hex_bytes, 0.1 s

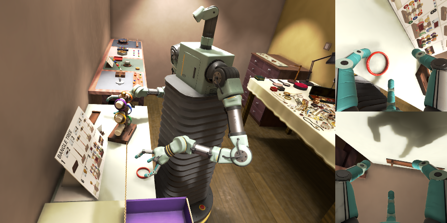R -313 802 1417, -76 64 11, -32 -21 -92, 104, tips 0 -60 147, 52 30 147, -52 30 147. L -30 816 850, -74 67 3, -67 -74 3, 104, tips 0 60 147, 52 -30 147, -52 -30 147. Base. Camera 890, 6 49 87, 99 -11 0

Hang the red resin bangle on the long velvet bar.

8008008008008008004498008008008008008008008008008037DF84C800800800456800800800800800800800800800800800800
